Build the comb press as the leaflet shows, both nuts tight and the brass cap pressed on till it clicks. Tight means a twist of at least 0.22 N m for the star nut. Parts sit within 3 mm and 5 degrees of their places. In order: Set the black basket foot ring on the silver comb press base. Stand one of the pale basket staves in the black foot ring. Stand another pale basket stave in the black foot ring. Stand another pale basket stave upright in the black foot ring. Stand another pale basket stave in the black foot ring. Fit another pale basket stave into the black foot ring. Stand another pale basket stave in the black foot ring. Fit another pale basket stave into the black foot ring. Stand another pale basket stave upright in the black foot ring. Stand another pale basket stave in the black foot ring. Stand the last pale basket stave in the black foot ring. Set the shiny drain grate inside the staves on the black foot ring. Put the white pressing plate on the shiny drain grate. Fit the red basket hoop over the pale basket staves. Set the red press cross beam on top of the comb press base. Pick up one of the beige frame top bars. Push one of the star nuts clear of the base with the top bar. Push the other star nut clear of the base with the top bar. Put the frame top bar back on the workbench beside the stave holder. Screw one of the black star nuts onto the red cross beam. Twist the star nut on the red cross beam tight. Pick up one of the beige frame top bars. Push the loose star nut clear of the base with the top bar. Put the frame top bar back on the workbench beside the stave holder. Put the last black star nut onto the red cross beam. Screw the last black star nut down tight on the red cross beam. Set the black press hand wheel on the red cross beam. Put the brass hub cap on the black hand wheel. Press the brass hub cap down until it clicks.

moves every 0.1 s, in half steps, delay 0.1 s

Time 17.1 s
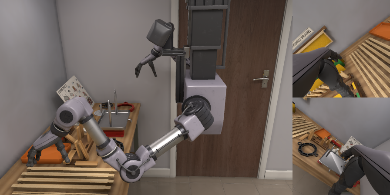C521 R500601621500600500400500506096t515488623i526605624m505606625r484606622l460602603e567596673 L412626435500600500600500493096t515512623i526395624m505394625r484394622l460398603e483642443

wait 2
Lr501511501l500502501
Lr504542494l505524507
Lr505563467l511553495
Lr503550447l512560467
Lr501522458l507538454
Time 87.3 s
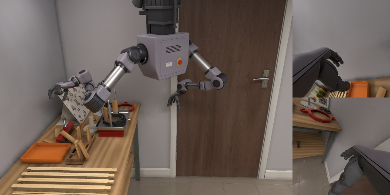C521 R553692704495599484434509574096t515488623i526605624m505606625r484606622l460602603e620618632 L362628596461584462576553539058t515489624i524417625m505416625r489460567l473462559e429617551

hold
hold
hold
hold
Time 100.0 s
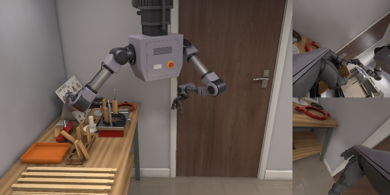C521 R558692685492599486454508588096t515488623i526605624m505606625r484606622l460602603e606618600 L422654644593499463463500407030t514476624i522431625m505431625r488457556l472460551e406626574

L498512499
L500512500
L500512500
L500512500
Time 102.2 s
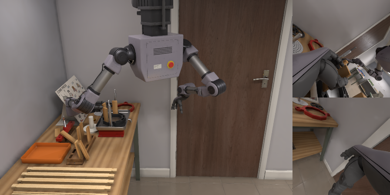C521 R558692685492599486454508588096t515488623i526605624m505606625r484606622l460602603e606618600 L422661644593496463463499407034t515478624i523430625m505430625r488457556l472460551e409631579

L500498500t501500500i500499500
L500492500t500502500i500497500m500497500
L500482500t500506500i501494500m500493500r500501503l500501502
L498472499t500509500i501491500m500491500r500502506l500501504
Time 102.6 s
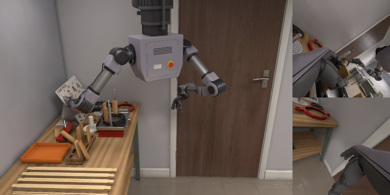C521 R558692685492599486454508588096t515488623i526605624m505606625r484606622l460602603e606618600 L422660644593496463463499407037t515480624i523427625m505427625r488457556l472460551e409631578

L498466499i501492500m500493500r500503507l500501504
L500470500r500501506l500501505
L500478500r500500504
L500488500l500501503
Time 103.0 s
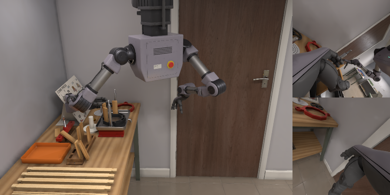C521 R558692685491599486454508588096t515488623i526605624m505606625r484606622l460602603e606618600 L422654643593497463463499407053t515487624i524419625m505419626r489460563l473461556e406627575

Ll500501502
Lr500500501
hold
L500500500t500498500i500502500m500502500
L493494502496496505500t500495500i500505500m500505500
L486486505490494513500t500495500m500505500
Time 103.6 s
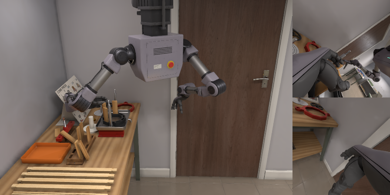C521 R558692685492599486454508588096t515488623i526605624m505606625r484606622l460602603e606618600 L422653643593496463463499407054t515488624i524419625m505419626r489460566l473462559e405626574

L474476511483494522500t500495500i500505500m500505500
L461466518475492529500t500496500i500505500m500504500
L448458526472492534500t500496500m500503500
L440458527471494535500t500499500i500501500
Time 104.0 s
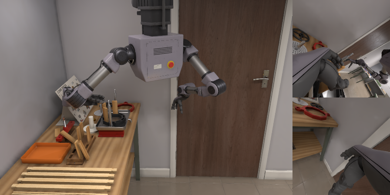C521 R558692685491599486454508588096t515488623i526605624m505606625r484606622l460602603e606618600 L417649646594506467469484406042t515482624i523425625m505426626r489460566l473462559e398616571

L431458531471492535500t501493499i500503500m500505499r500500499l500500499
L426458532471490535500t500498500i500501500m500501500r500501500l500500501
L424458528473488535500t500496499i500503499m500502499r500500499l500500499
L424456528473486535500t500502500i500499500m500498500r500500501l500500501
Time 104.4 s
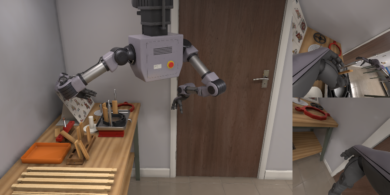C521 R558692685491599486454508588096t515488623i526605624m505606625r484606622l460602603e606618600 L405641652593522469480460410034t515478624i523428625m505429625r489460566l473462559e389604574

L424456525473482535500
L427458520476480535500t500502501
L431458515479478534500
L438460513481480531500
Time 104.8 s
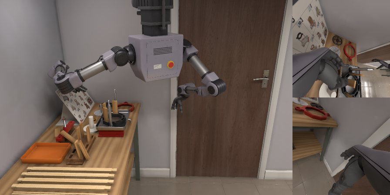C521 R558692685491599486454508588096t515488623i526605624m505606625r484606622l460602603e606618600 L386632658587543475506440421036t515478624i523428625m505428625r489460566l473462560e385598578

L450468510486484525500
L468480506492488517500
L486492502496494509500
hold
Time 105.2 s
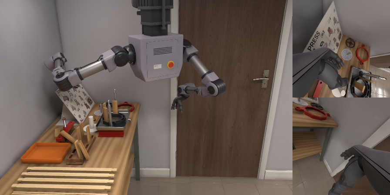C521 R558692685491599486454508588096t515488623i526605624m505606625r484606622l460602603e606618600 L376626660581555480526435428036t515479625i523428625m505428625r489460566l473462560e383595581

hold
L500500500
hold
R500490500e500490500 L500490500e500490500
R500474500e500474500 L500474500e500474500
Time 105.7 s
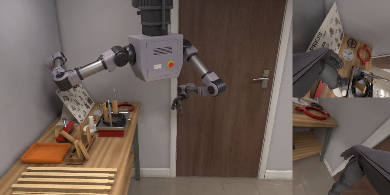C521 R558692685492599486454508588096t515488623i526605624m505606625r484606622l460602603e606618600 L375625660580557480529435430036t515479625i523428625m505428625r489460566l473462560e383596581

R500458500e500458500 L500458500e500458500
R500450500e503454500 L500452500e500452500
R500448500e503452500 L500448500e498452499
R500456500e500458500 L500456500e500456500
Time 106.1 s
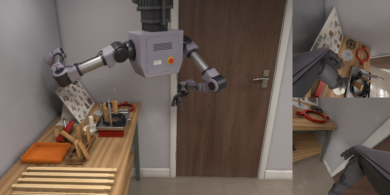C521 R558683685492599486454508588096t515488623i526605624m505606625r484606622l460602603e606610600 L375617660580557480529435430036t515479625i523428625m505428625r489460566l473462560e382588581

R500468500e496462499 L500468500e503464500
hold
L500498500
hold
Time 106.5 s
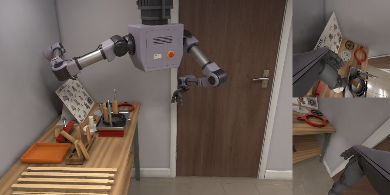C521 R558676685492599486454508588096t515488623i526605624m505606625r484606622l460602603e606603600 L375610660580557480529435430036t515479625i523428625m505428625r489460566l473462560e383581581

hold
hold
hold
B496497502
B488491506
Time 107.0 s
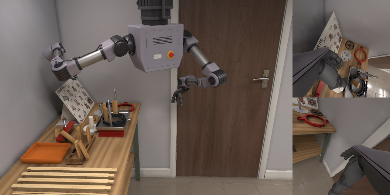C521 R558677685492599486454508588096t515488623i526605624m505606625r484606622l460602603e606603600 L375610660580557480529435430036t515479625i523428625m505428625r489460566l473462560e383581581

B479484511
B470477515
B464472518
B457467522
